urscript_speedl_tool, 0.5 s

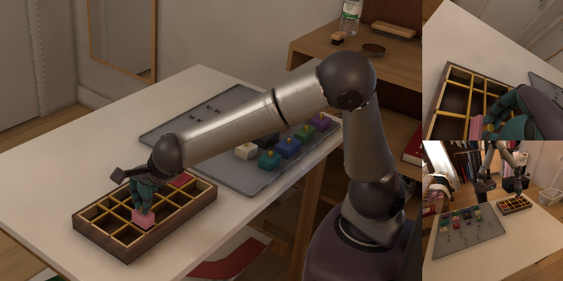R -105 783 960, 1 100 1, -49 0 87, 7, tips 15 36 124, 23 58 125, 6 59 125, -10 41 59, -22 41 53. Base. Camera 880, 3 53 85, 100 -6 0

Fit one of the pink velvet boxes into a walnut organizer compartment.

speedl(in_tool([-0.001, 0.000, 0.017, 0.00, 0.00, 0.00]), a=5)
rq_move(255)
set_thumb([0.000, 0.000, 0.000])
set_index([0.000, 0.000, 0.000])
set_middle([0.000, 0.000, 0.000])
set_ring([0.000, 0.000, 0.000])
set_little([0.000, 0.000, 0.000])
set_base([0.000, 0.000, 0.000])
